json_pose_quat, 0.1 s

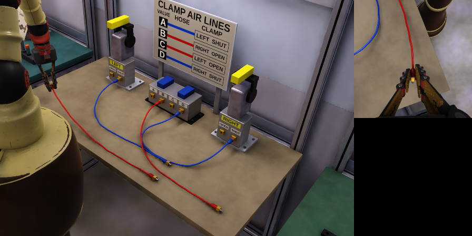R 435 429 954, -1 -9 -100, -93 37 -3, 14. Base. Camera -374 -882 1901, 64 47 -60, 63 -78 5
{"arm": {"position": [0.435, 0.429, 0.954], "rotation": [0.028, 0.562, -0.826, 0.036], "gripper": 0.014}, "base": [0.000, 0.000, 0.000]}

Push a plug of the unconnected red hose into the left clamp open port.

{"arm": {"position": [0.466, 0.422, 0.959], "rotation": [0.035, 0.494, -0.867, 0.059], "gripper": 0.000}}
